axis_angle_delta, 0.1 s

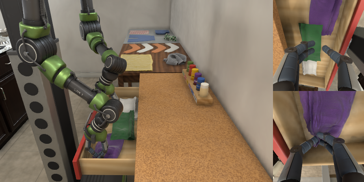R 178 -260 748, -3 0 -100, 100 0 -3, 0, tips 0 -8 146, 12 4 147, -12 5 147. L 205 -65 853, 11 0 -99, -99 0 -11, 19, tips 0 19 145, 12 -17 146, -12 -17 146. Base. Camera 382 -890 1369, -5 89 -45, 100 4 -2

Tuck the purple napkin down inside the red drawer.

right position: 0.0 -0.1 -0.6; rotation: 0.12 0.99 -0.02 0.5; thumb: 0.0 1.1 -0.5; index: 0.0 -0.9 -0.4; middle: 0.0 -0.9 -0.4
left position: 0.0 0.0 0.0; thumb: 0.0 0.1 0.0; index: 0.0 0.0 0.0; middle: 0.0 0.0 0.0
base: 0.0 0.0 0.0
